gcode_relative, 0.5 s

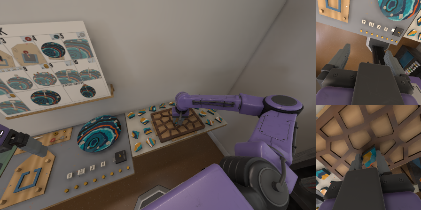R 434 -330 54, 11 -6 -99, -46 -89 0, 40. L 373 276 312, 0 0 -100, 0 -100 0, 94. Base. Camera 122 -35 631, 62 -30 -72, -43 -90 0

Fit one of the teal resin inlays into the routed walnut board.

T1 G91 G1 X0.9 Y-0.8 Z-13.2 A0.0 B0.0 C0.0 S31.0
